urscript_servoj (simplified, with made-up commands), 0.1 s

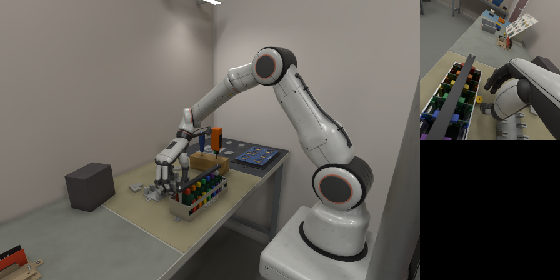R joints 2 31 93 18 84 -129, 581 128 55, -18 5 -98, 8 100 4, 37, tips 21 37 177, 34 96 178, 9 96 178, -14 57 94, -30 55 84. Torso joints 432. Base. Camera -31 611 494, 64 -71 -30, -74 -67 -1
servoj([0.0343, 0.5469, 1.6266, 0.3185, 1.4619, -2.2430])
rq_move(186)
set_thumb([0.021, 0.037, 0.177])
set_index([0.034, 0.096, 0.178])
set_middle([0.009, 0.096, 0.178])
set_ring([-0.014, 0.057, 0.094])
set_little([-0.030, 0.055, 0.084])
set_torso([0.432])
set_base([0.000, 0.000, 0.0000])

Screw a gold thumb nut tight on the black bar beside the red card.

servoj([0.0402, 0.5529, 1.6393, 0.3267, 1.4587, -2.2681])
rq_move(191)
set_thumb([0.021, 0.039, 0.176])
set_index([0.034, 0.094, 0.178])
set_middle([0.009, 0.094, 0.178])
set_little([-0.030, 0.056, 0.085])
set_base([0.000, 0.000, 0.0001])
